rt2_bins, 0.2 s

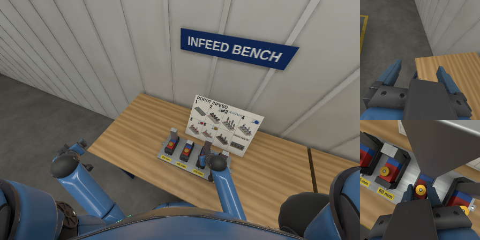R 405 -150 84, 49 9 -87, 18 -98 0, 35. L 393 508 265, 59 55 -60, 71 -70 5, 94. Base. Camera 105 -2 851, 61 -2 -80, -3 -100 0

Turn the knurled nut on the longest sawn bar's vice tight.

0 128 128 128 129 129 183 255 128 128 128 128 128 128 0 128 128 128
